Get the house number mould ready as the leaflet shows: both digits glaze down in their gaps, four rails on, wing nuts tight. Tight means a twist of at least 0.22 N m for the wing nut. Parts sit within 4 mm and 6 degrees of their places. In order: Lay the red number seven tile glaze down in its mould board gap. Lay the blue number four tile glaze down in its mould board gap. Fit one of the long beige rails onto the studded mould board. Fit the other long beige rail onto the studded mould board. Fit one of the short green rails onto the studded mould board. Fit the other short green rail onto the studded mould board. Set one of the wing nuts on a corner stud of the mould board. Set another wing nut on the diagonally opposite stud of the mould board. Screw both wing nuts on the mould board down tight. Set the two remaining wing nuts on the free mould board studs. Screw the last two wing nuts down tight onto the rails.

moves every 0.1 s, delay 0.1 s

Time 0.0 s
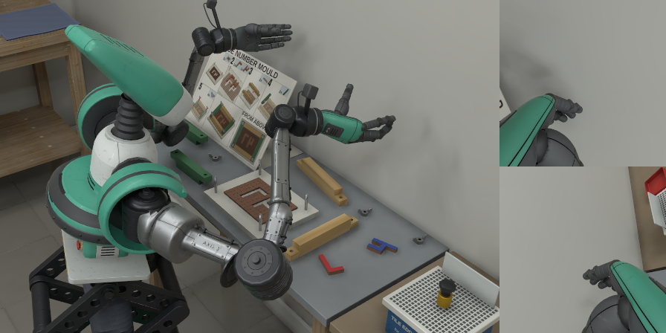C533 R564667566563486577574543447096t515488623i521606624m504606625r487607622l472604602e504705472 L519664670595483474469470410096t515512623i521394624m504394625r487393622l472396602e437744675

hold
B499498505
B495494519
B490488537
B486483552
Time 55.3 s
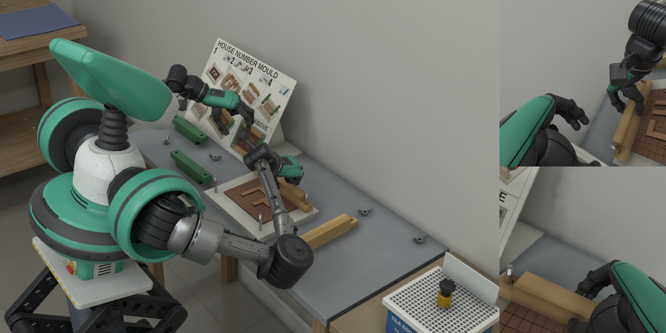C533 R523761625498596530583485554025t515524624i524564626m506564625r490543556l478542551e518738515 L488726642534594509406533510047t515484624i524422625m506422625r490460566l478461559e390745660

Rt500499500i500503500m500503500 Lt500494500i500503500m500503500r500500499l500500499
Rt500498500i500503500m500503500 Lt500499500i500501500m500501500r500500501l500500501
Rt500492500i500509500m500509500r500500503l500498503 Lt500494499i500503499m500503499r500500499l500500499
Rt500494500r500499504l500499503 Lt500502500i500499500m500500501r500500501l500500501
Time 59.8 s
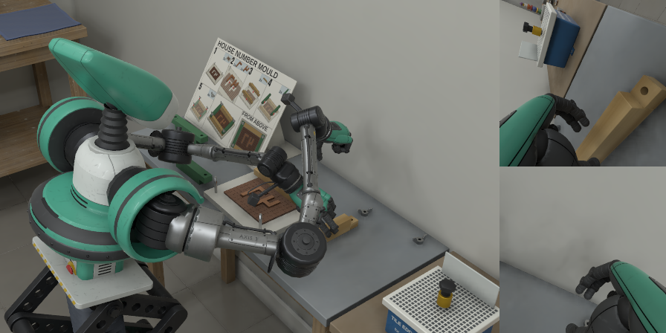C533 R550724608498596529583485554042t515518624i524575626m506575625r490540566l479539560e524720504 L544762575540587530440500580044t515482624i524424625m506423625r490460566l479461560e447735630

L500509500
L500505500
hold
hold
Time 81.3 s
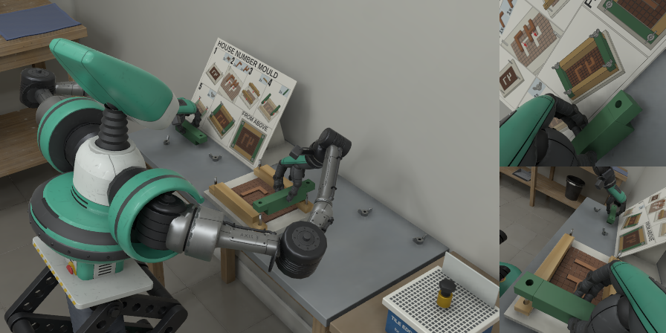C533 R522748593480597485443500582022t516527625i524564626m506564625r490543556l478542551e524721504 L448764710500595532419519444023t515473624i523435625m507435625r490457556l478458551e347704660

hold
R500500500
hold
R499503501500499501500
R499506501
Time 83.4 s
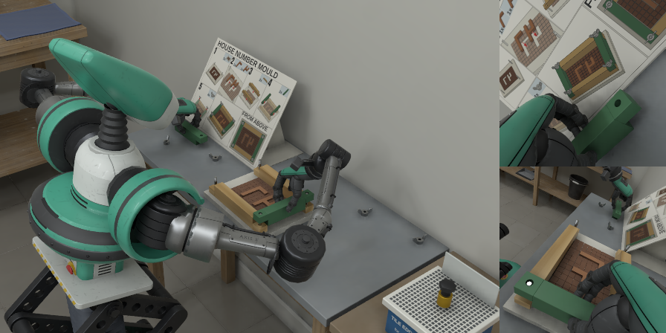C533 R522756593479597485442500582022t516527625i524564626m506564625r490543556l478542551e523723504 L448764710500595532419519444023t515473624i524435626m505435625r490457556l478458551e347704660

R500509500
R499510500
R499508500
hold
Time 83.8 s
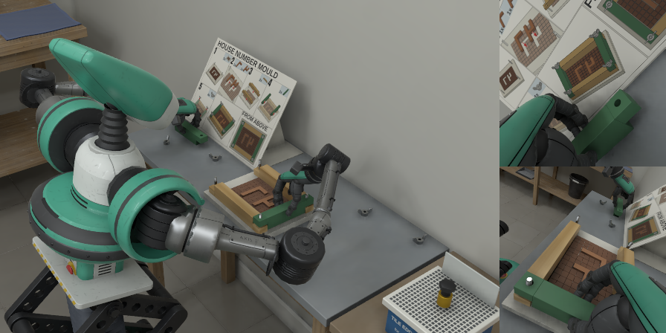C533 R521760593479597485442500581022t516526625i524564626m506564625r490543556l478542551e523725504 L448764710500595532419519444023t516473624i524435626m505435625r490457556l478458551e347704660

hold
R500501500t501518495i498490497m500493497 L500489500500503499500
Rt500506499i499497499m500497499 L500478498500507499500
R500501499t500499500i500501500m500501500 L502472494500512500500
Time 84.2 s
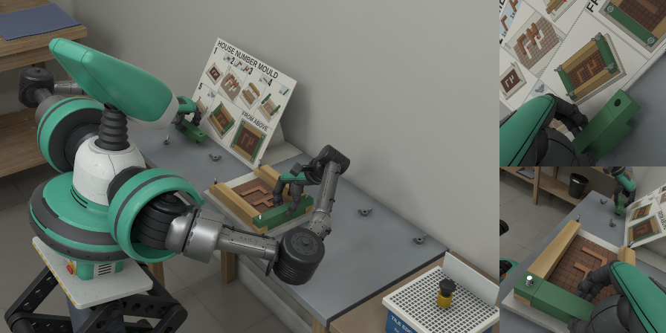C533 R521760593479597485442500581023t516526625i524564626m507564625r490543556l478542551e523725504 L448760709503595532417520448023t516473624i524435626m505435625r490457556l478458551e346702658

R500499499t500499500i500501500m500501500 L506473489500516500500
R500492499t500498500i500502500m500502500 L509475483501518500500e493498495
R500484500t500498500i500502500m500502500 L512478477500519501500e496500497
R500475500t500495500i500507500m500506500r500499501l500499501 L515480472500519501500
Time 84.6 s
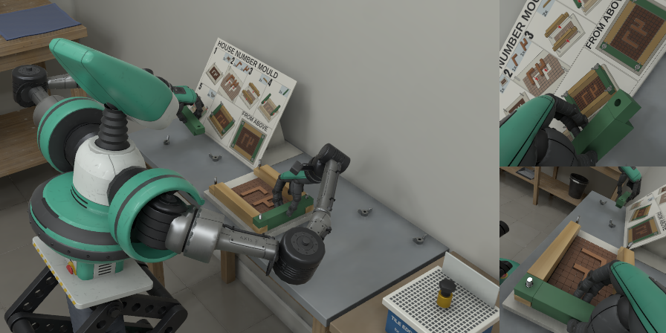C533 R522757593479597485442500582028t515524625i524567626m507567625r490543556l478542551e523724504 L452750702510594531406520472023t516473624i524435626m505435625r490457556l478458551e343700657

R500471500t500494500i500509500m500508500r500497503 L518484468500518500500
R500473500t500496500r500500505l500499504 L520486464500518500500t501478493m501508497
R500478500i500503500r500499504l501499504 L522488461500518500500
R500486499r500500507l501499506 L523490458500519500500
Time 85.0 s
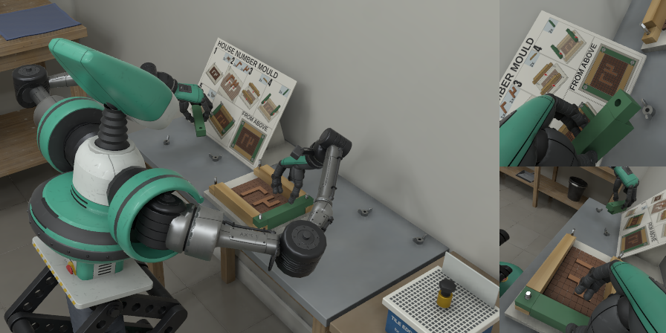C533 R521746593479597485442500582041t515519625i524575626m507574625r490541560l478540554e524720506 L460744687518594528402519498023t516473624i524435626m506435625r490457556l478458551e345701658

Rr500499505 L524492457500519500500
Rr500500504l500500503 L525494456499518501500
Rr500500502l500500502 L525496455499518501500i499511496m499509496
L524498456500519500500
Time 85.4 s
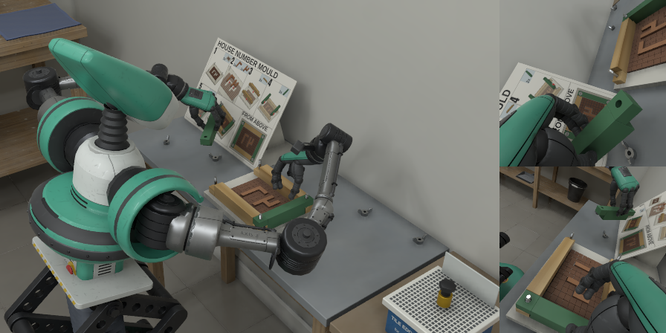C533 R522744593479597485442500582041t515518625i524575626m507575625r490541565l478540559e524720506 L471741667524595522405518526023t515473624i524435625m506435625r490457556l478458551e353706663

R500500500 L524500457500519500500
L523502459500518500500
L522503462500518500500e530512510
L519505465499518500500e529510508
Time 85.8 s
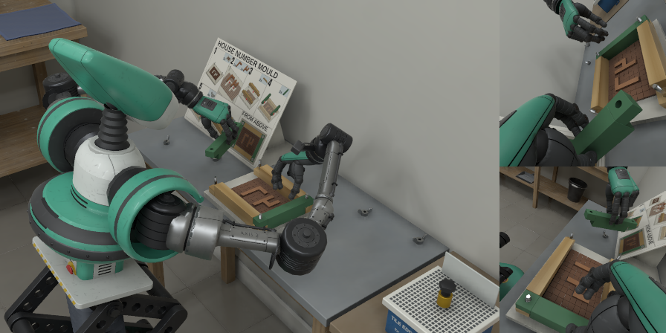C533 R522744593479597485442500582041t515518625i524575626m507575625r490540566l478539559e524720506 L481742649529595515416517551023t515473624i525435625m506435625r490457556l478458551e366712668

L517505469500518500500
L514507474500519500500
L512508479500519500500
L508510486500518501500
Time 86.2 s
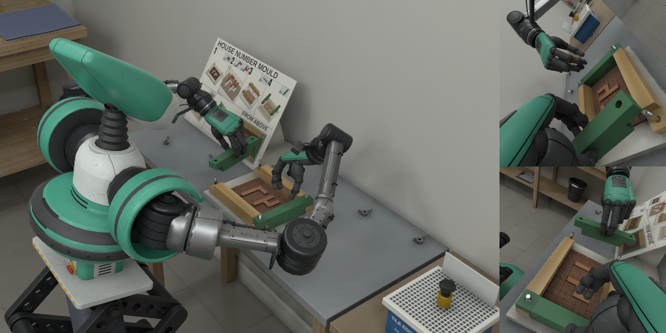C533 R522744593479597485442500582041t515518625i524575626m507575625r490540566l478539559e524720506 L487745637531595506433517573023t515473624i525436625m506435625r490457556l478458551e377717670

L505509491500517500500
L502506496499511500500
hold
L500499500
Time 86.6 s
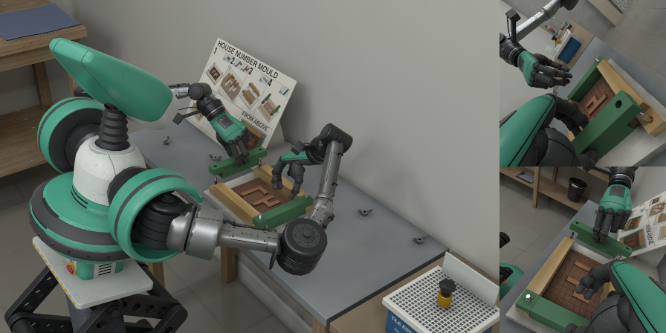C533 R522744593479597485442500582041t515518625i524575626m507575625r490540566l478539559e524720506 L489748635531595500447518583023t515473624i525435625m506435625r490457556l478458551e382720670

hold
hold
Rt500497500i499505500m499496498
Rt500488501i497515501m498483487
Rt500477500i494524500m499470467
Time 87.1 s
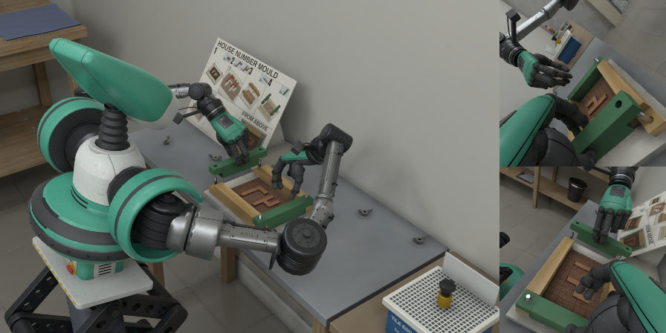C533 R522744593479597485442500582044t515515625i523580626m506569622r490540566l478539559e524720506 L489748635531595500446518582023t515473624i525435625m506435625r490457556l478458551e382720670

Rt500474498i495525498m500475458
Rt500480497i494516497m501487464
Rm501498484
Rt500496499m501499494
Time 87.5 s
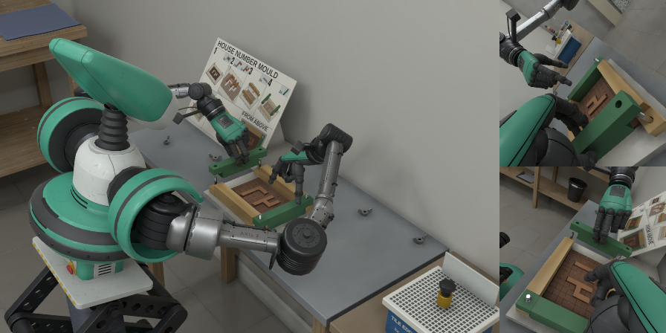C533 R522744593479597485442500582070t515489623i516605624m506544578r490540566l478539559e524720506 L489748635531595500446518582023t515473624i525435625m506435625r490457556l478458551e382720670

Rm500500497
hold
R504500499500504500500t500510501i500495501 L499501499501500500500
R513502497501511501500t500516501i500489501m500500499 L499504498502499500500
R519503494502516501500t500515501i500488501e499498481 L499507498
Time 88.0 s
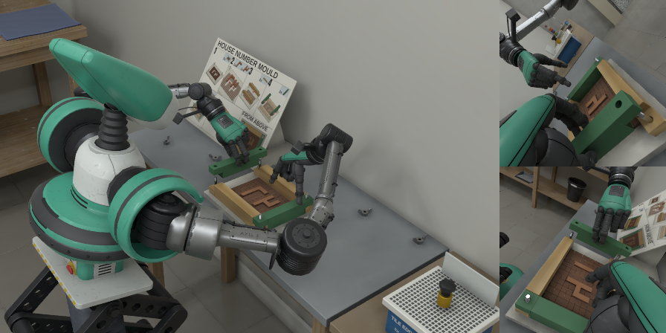C533 R523745593478597486446500584064t515493624i515600625m506544575r490540566l478539559e524720504 L489748635531595501446517582023t515473624i525435625m506435625r490457556l478458551e382720670

R521504493502518501500t500513500i500492499 L500507498
R522503494501518501500t500513500i500492499 L500507499
R523503495501518501500t500514500i500489500 L499507500
R523503494502518501500t500513500i500487500 L499505500
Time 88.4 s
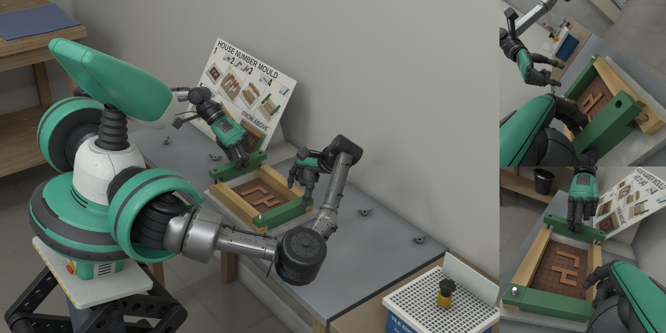C533 R532746591474596494470497595040t515511624i515588625m506544574r490540566l478539559e523720496 L489752634531595502445516582023t515473624i525435625m506435625r490457556l478458551e382720670

R523503493502518501500t500509500i500488500
R524502493501518500500t500499500i500498500
R524503494501518500500t500507499i500492499m500500498r500500499l500500499
R524503494502518501500t500501500i500496500m501500500r500499500l501500500
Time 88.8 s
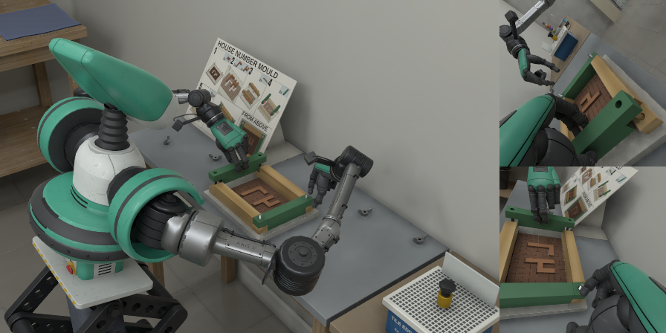C533 R543747588472596504497495600026t515519624i515577625m506544574r490540566l478539559e522720489 L489753634531595502445516582023t515473624i525435625m506435625r490457556l478458551e381721670

R524503493502518501500t500503500i500495500m500500501r500499500
R524503493501518501500t500506499i500493499m500500501r500500499 L500499500
R525502493501518501500t500500501i500499500r500501500
R525502493502518500500t500499500e497495489
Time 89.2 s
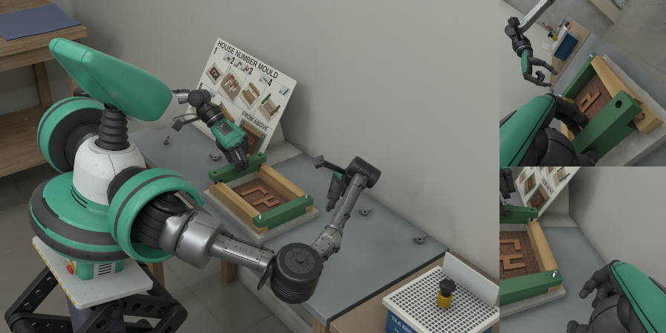C533 R553749586473595514524493597016t515525624i515569625m506543574r490540565l479539559e520719484 L489753634531595502445516582023t515473624i525435625m506435625r490457556l478458551e381721670

R525503494502518500500r500500501e497495490
R524503494501518501500
R524503493501518501500
R524503493501518500500
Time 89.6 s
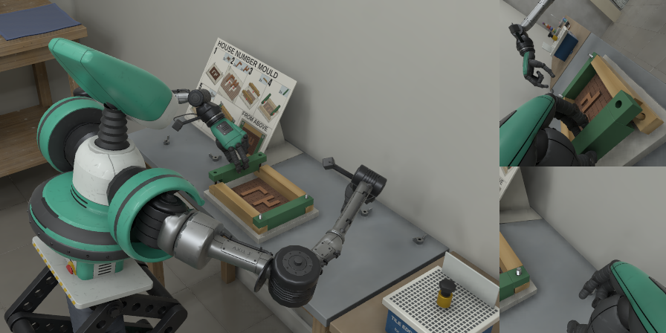C533 R564750583476594523549491587019t515523624i515571625m506543574r490540566l479539559e519718481 L489753634531595502445516582023t515473624i525435625m506435625r490457556l478458551e381721670

R524503494501518500500
R523502494502518501500
R523502494502519501500
R523503494501519500500
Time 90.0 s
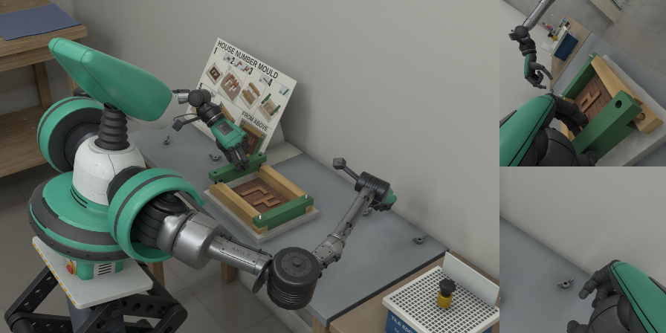C533 R575751581482593531571490570020t515522624i515571625m506543574r490540566l479539559e518718479 L489753634531595502445516582023t515473624i525435625m506435625r490457556l478458551e381721670

R522503495501518500500
R521503495501518501500
R520503495502518501500
R520503495502518501500
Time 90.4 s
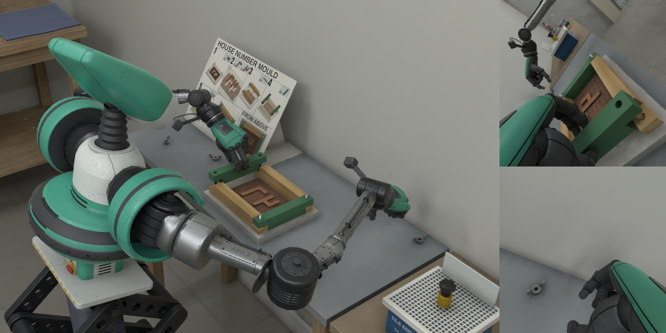C533 R585753578490593536587490548020t515522624i515571625m506543574r490540566l479539559e519718480 L489753634531595502445516582023t515473624i525435625m506435625r490457556l478458551e381721670

R519504495501518501500
R518503495501518500500e503499506
R517503496501518500500e503499507
R517504496501518501500e503501509
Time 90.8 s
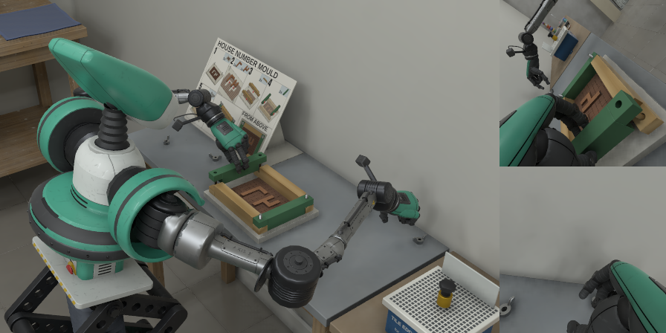C533 R594754576500592540597490523020t515522624i515571625m506543574r490540566l479539559e520718483 L489753634531595502445516582023t515473624i525435625m506435625r490457556l478458551e382721670

R516504496501518501500
R514504496501519501500
R513504497501519501500
R512504498501518501500
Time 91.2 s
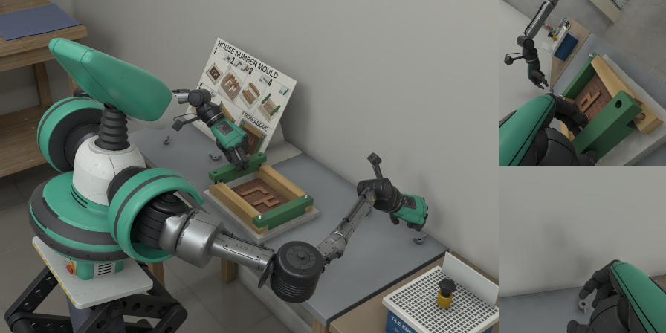C533 R601756575509591540600492495020t515522624i515571625m506543574r490540566l479539559e521720488 L489753634531595502445516582023t515473624i525435625m506435625r490457556l478458551e382721670

R510505498501518500500
R509505498502518500500
R508505498502518501500
R507505498501518501500
